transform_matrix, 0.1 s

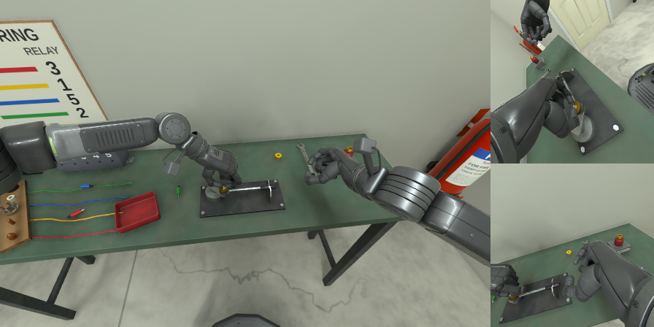R 451 -139 1007, 26 72 -64, 94 -34 0, 15, tips 17 26 106, 17 68 108, 6 44 74, -10 40 66, -22 39 60. L 451 74 926, -1 0 -100, -2 100 0, 1, tips 18 -35 106, 19 -58 108, 7 -43 64, -10 -41 57, -22 -41 52. Head 2 45. Camera 87 2 1404, 69 2 -72, 3 -100 0
right matrix: 0.220 0.940 0.261 0.451 0.606 -0.341 0.719 -0.139 0.765 0.001 -0.644 1.007; gripper: 0.015; thumb: 0.017 0.026 0.106; index: 0.017 0.068 0.108; middle: 0.006 0.044 0.074; ring: -0.010 0.040 0.066; little: -0.022 0.039 0.060
left matrix: -1.000 -0.023 -0.006 0.451 -0.023 1.000 -0.004 0.074 0.006 -0.004 -1.000 0.926; gripper: 0.001; thumb: 0.018 -0.035 0.106; index: 0.019 -0.058 0.108; middle: 0.007 -0.043 0.064; ring: -0.010 -0.041 0.057; little: -0.022 -0.041 0.052
head: 0.031 0.779

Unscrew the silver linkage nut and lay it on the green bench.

right matrix: 0.219 0.940 0.262 0.451 0.606 -0.342 0.718 -0.139 0.764 0.002 -0.645 1.007; thumb: 0.017 0.025 0.106; middle: 0.006 0.044 0.073; little: -0.021 0.039 0.060
left matrix: -0.941 -0.339 -0.006 0.450 -0.339 0.941 -0.005 0.075 0.007 -0.003 -1.000 0.925; gripper: 0.000; thumb: 0.019 -0.049 0.098; index: 0.020 -0.046 0.101; middle: 0.007 -0.044 0.063; little: -0.022 -0.042 0.051
head: 0.030 0.778
